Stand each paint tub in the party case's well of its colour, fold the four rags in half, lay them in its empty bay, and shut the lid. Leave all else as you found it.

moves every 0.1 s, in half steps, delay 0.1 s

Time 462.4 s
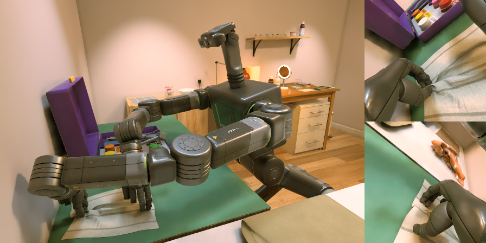C518 R467606388501600498531497405043t515507624i524567626m506564625r490540566l479539560e462562488 L423606380498600505531506405000t517461623i524446625m507445625r490457556l478458551e503560367

Rt503542490i498484495m499485494
R503504500t503531490i499486496m500487496r500500497l501501497
R502500501497500500500t502517493i499488497m500489497
Rt502518493i498488497m499488497r500500497l500500498
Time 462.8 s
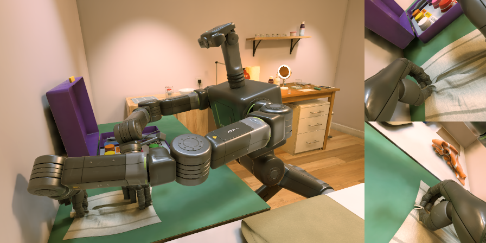C518 R467607388501600498531498405001t517537620i522554622m506554621r490540562l479540556e462562489 L423606380498600505531506405000t517461623i524446625m507445625r490457556l478458551e503560367

R500500503498500499500i498488497m499487496r500501497l500500498
Rt501516494i498489497m499488496l500500498
R499502504t500511497i499491498m500492498r500501497l500501498
R501502506500500500500t499507498i499493499m498493498r500501497l500501498
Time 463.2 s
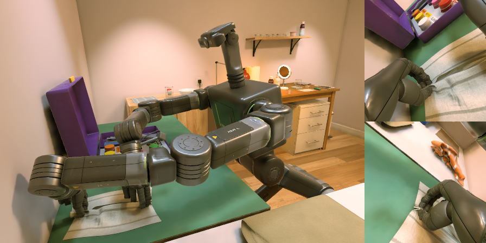C518 R467607387501600496531496405000t517536622i523551623m507550623r490541559l478540554e462562489 L423606380498600505531506405000t517461623i524446625m507445625r490457556l478458551e503560367

Rt499504500i499495500m500495500l500501498
Rt499503500i500496500m500496500r500501498
R498504506500500500500t499502500m500497500r500501499
Rr500501501l501500501
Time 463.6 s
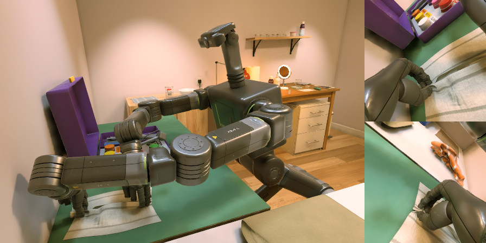C518 R467606387501600496531496405001t517533623i523549625m506548625r490542556l478541551e461562489 L423606380498600505531506405000t517461623i524446625m507445625r490457556l478458551e503560367

Rt499502500i500498500r500500503l501500502
Rt499501500m500498500r500499504l501499503
Rt499501500i500499500r500499504l500499503
Rt499506499i499497499m500496499r500499503l500499503
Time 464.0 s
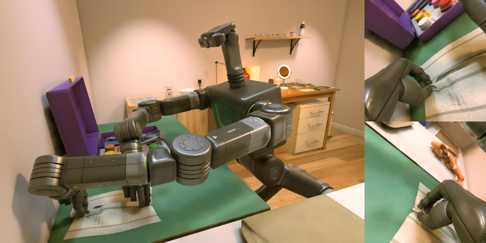C518 R467606387501600495531495405002t516532624i524549625m506548625r490541559l479541554e461562489 L423606380498600505531506405000t517461623i524446625m507445625r490457556l478458551e503560367

Rt500514496i498493497m499492496r500500501l500500501
Rt501522492i496489495m499488494r500501498l500500499
Rt501522492i496489495r500500497l501501498
Rr500500497l501501498
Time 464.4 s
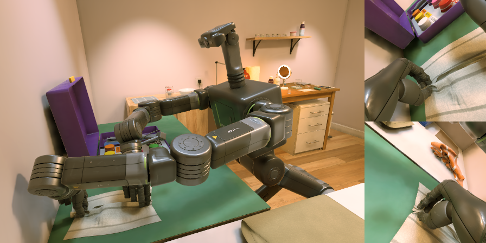C518 R467606387501600495531495405000t515533624i523548625m505547625r490542560l478540554e461563489 L423606380498600505531506405000t517461623i524446625m507445625r490457556l478458551e503560367

Rr500501497l501501498
Ri497489495l500501498
Rt502522492
Rr499501499l500500499
R498506506l500500499 L503502500
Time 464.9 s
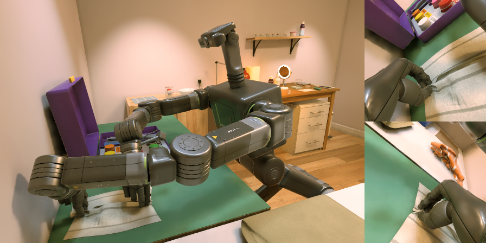C518 R467606387501600495531495405000t515534624i523548625m505547625r490543557l478542552e461562489 L423606380498600505531506405000t517461623i524446625m507445625r490457556l478458551e503560368

R498498506i497488495 L503494500
R496488507r500500499 L504484498
R496480507 L504476498
R499474507t502522492 L504472501
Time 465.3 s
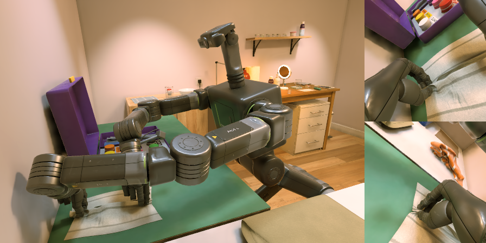C518 R466604388501600496531496405000t516534624i524547625m505545624r490543556l478542551e461561490 L423604379499600505531505405000t517461623i524446625m507445625r490457556l478458551e503559367

R503472505e499482502 L506472502
R503472505 L504474501
R502474504 L504476501
R501474506 L503474503
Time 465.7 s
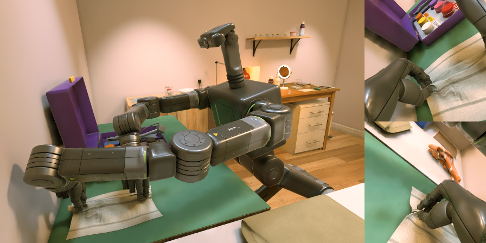C518 R467599389501600496531496405000t516534624i524547625m505545624r490543556l478542551e461558490 L423599379499600505531505405000t517461623i524446625m507445625r490457556l478458551e503557367

R499474504 L504474501
R502476504 L504476501
R503484503 L503486503
hold
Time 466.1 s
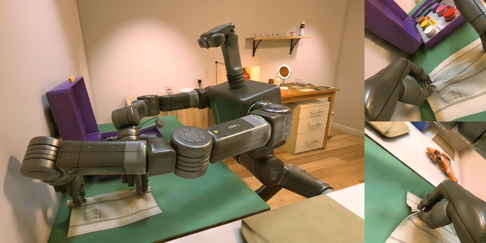C518 R466595389501600496531496405000t516534624i524547625m505544624r490543556l478542551e461556490 L423595379499600505531505405000t517461623i524446625m507445625r490457556l478458551e503555367

hold
R500498503 L503496503
hold
R502492504 L505492504
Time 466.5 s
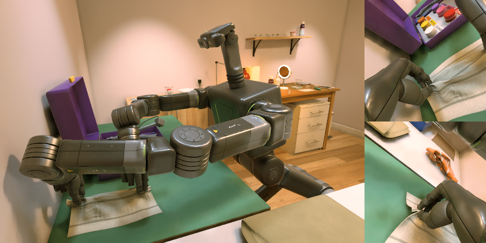C518 R466595389501600496531496405000t516534624i524547625m505544624r490543556l478542551e461556490 L423595379499600505531505405000t517461623i524446625m507445625r490457556l478458551e503555367

R506484505 L506484505e502488501
R508470506502500501500 L509470505497500500500
R511458509 L513458503496500499500
R512454510504502501500 L516452506496500499500
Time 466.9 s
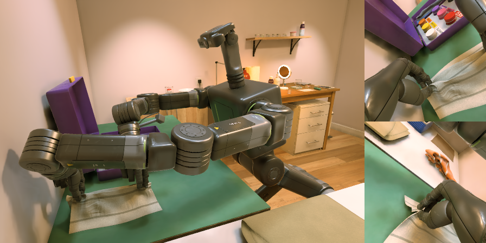C518 R467590390501600497531497405000t516534624i524547625m505545624r490543556l478542551e461553490 L424590379499600503531504405000t517461623i524446625m507445625r490457556l478458551e504551366

R514452511504502501500 L516450508494500498500
R517450514504500501500e503466503 L518448512
R520450519e501466508 L520448517497500500500
R525450523 L526450522
